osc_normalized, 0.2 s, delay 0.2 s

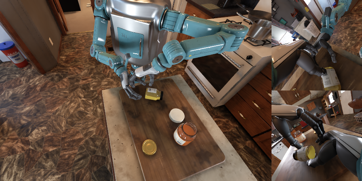R 441 244 64, -16 92 -34, 98 17 0, 75, tips 15 2 124, 21 91 125, 4 91 125. L 438 243 110, 0 -1 -100, -50 87 -1, 69, tips 15 -5 124, 21 -89 126, 4 -89 125. Camera 818 404 576, -55 -28 -79, -48 88 2

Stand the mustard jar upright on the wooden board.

[0.026, -0.144, 0.057, 0.000, 0.000, 0.000, -1.00, 0.000, -0.044, -0.006, 0.000, 0.046, -0.005, 0.000, 0.054, 0.001, -0.002, 0.008, 0.062, -0.087, 0.030, 0.103, -0.84, 0.000, 0.009, 0.000, 0.000, 0.000, 0.000, 0.000, -0.010, 0.000]
